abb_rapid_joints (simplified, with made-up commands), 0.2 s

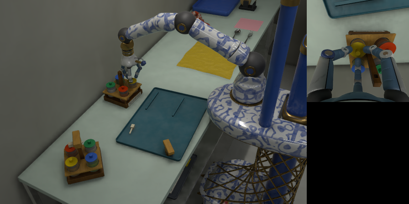R joints -8 56 -4 60 3 64 -53, 661 63 938, 0 -1 -100, 54 84 -1, 31, tips 0 -24 146, 20 12 146, -20 12 146. Torso joints 577. Base. Camera -196 1207 1927, 42 -65 -63, -87 -49 -7
MoveAbsJ [-7.9,55.6,-3.6,60.3,3.0,64.4,-52.7], v10, fine, tool0;
g_MoveTo 31.1;
Set_thumb [0.0,-23.7,146.3];
Set_index [20.1,11.7,146.1];
Set_middle [-20.3,12.0,146.3];
Set_torso [577.4];
Set_base [0.0,0.0,0.0];

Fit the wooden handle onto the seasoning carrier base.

MoveAbsJ [-7.9,55.0,-3.6,60.1,3.0,65.2,-52.7], v40, fine, tool0;
g_MoveTo 45.9;
Set_thumb [0.0,-32.7,146.3];
Set_index [28.1,16.7,146.1];
Set_middle [-28.3,16.0,146.3];
Set_base [0.0,0.1,0.0];
